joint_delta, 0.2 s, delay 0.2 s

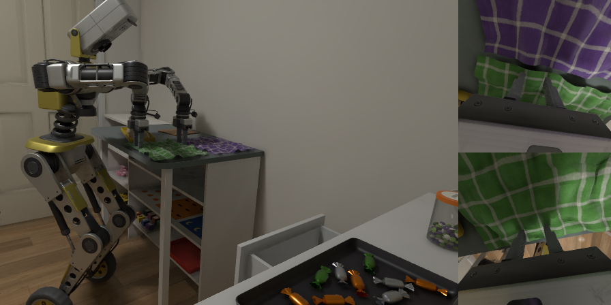R joints 97 -8 -108 110 90 -69 67, 237 86 823, 0 0 -100, 76 -65 0, 37. L joints 104 58 -122 115 88 -69 105, 387 258 823, 0 0 -100, 76 -65 0, 38. Torso joints 350. Base. Camera 848 -1217 1142, -14 96 -23, 98 16 7

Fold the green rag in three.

R493496488498486507505500 L499494483496494518502500 B500500500
